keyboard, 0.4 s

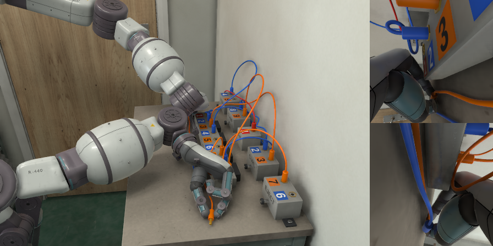R 51 519 533, -9 46 -88, 99 -8 -15, 0, tips 19 45 152, 24 72 154, 9 54 84. L -12 517 1054, -48 60 64, -76 8 -65, 0, tips 21 -47 151, 24 -75 154, 9 -54 83. Camera 1372, -1 47 88, 100 2 0

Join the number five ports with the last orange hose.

R> d1 r21 w2 thumb 0 1 -1 middle 0 0 -3 L> d2 r21 s2 thumb 0 3 1 index 0 -3 2 middle 0 -1 -3
